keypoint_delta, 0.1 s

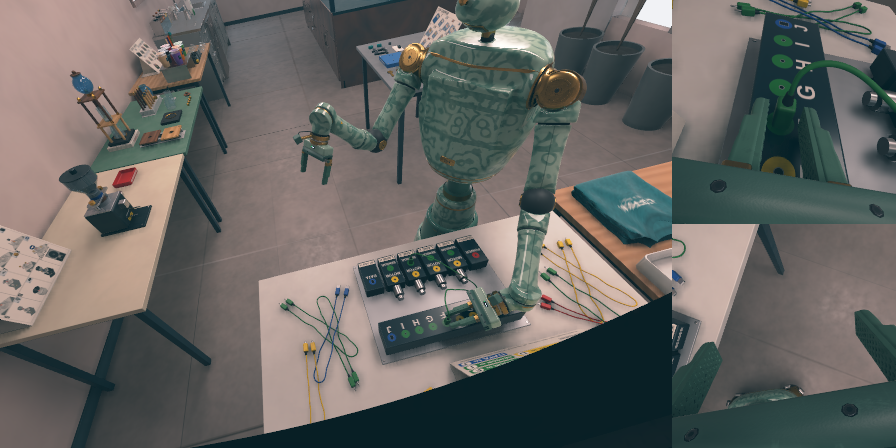R -171 677 882, -30 91 -29, -70 0 72, 110. L 238 905 402, -92 37 -12, -14 -1 99, 26. Base. Camera 985, -9 73 68, 99 13 0

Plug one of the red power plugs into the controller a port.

R500500500 L526475498503508509499508509 B500500500
